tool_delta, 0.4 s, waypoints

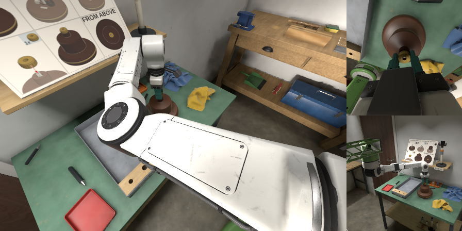R -67 463 474, 0 100 0, 5 0 100, 33. Base. Head -40 53. Camera 633, 0 80 60, 100 0 0

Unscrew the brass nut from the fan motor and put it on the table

R500500498500500409482 B500500500
